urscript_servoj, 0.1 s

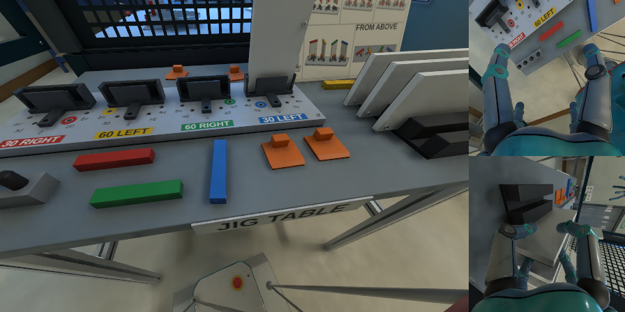R joints -27 85 -2 69 158 -95 -79, 232 -568 87, 20 89 -42, 75 14 65, 45, tips 0 -29 123, 29 0 123, 0 29 123, -29 0 123. L joints 103 58 -63 117 -64 98 -5, 346 149 306, 0 0 -100, 0 -100 0, 126, tips 0 73 123, 73 0 123, 0 -73 123, -73 0 123. Torso joints 417. Base. Head -21 48. Camera 150 -28 203, 62 -24 -75, -36 -93 0
servoj([-0.4687, 1.4890, -0.0296, 1.1973, 2.7554, -1.6555, -1.3813]) # right
rq_move(164) # right
set_thumb([0.000, -0.029, 0.123]) # right
set_index([0.029, 0.000, 0.123]) # right
set_middle([0.000, 0.029, 0.123]) # right
set_ring([-0.029, 0.000, 0.123]) # right
servoj([1.7901, 1.0050, -1.0946, 2.0437, -1.1098, 1.7179, -0.0790]) # left
rq_move(0) # left
set_thumb([0.000, 0.073, 0.123]) # left
set_index([0.073, 0.000, 0.123]) # left
set_middle([0.000, -0.073, 0.123]) # left
set_ring([-0.073, 0.000, 0.123]) # left
set_torso([0.417])
set_base([0.000, 0.000, 0.0000])
set_head([-0.3671, 0.8464])

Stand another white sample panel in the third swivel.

servoj([-0.4812, 1.4849, -0.0136, 1.2038, 2.7503, -1.6552, -1.3777]) # right
rq_move(163) # right
set_thumb([0.000, -0.030, 0.123]) # right
set_index([0.029, 0.000, 0.124]) # right
set_middle([0.000, 0.030, 0.123]) # right
set_ring([-0.030, 0.000, 0.123]) # right
servoj([1.7908, 1.0055, -1.0942, 2.0434, -1.1088, 1.7186, -0.0790]) # left
set_base([0.000, 0.000, -0.0001])
